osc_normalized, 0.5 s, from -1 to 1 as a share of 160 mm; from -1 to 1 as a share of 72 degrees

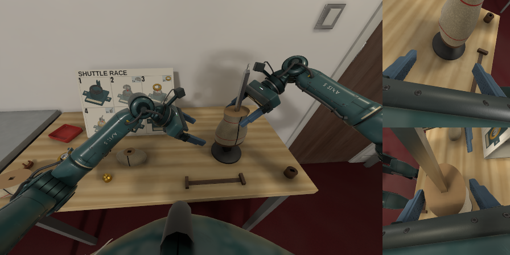R 483 -183 198, -17 75 -64, 98 21 -1, 83. L 472 -48 143, 15 -75 -64, -98 -20 0, 105. Base. Head -4 42. Camera 113 -6 486, 74 -5 -67, -7 -100 0

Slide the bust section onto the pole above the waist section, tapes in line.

[0.057, -0.287, 0.251, 0.000, 0.000, 0.000, -0.77, 0.000, 0.000, 0.000, 0.000, 0.000, 0.000, -0.91, 0.000, 0.000, 0.000, 0.000, 0.000]
